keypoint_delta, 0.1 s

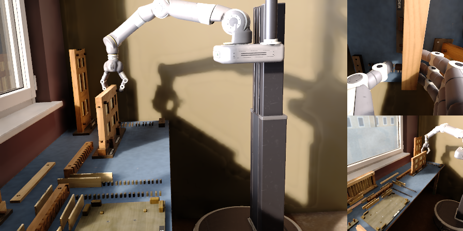R -362 260 2041, -3 100 0, -100 -3 -2, 52, tips 0 -38 175, 30 37 178, 0 37 178, -30 37 178. Base. Camera 529, -1 21 98, 100 4 0

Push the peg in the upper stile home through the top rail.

R500501500505499499496499499t500498500i500501500m500502500r500501500 B500500500
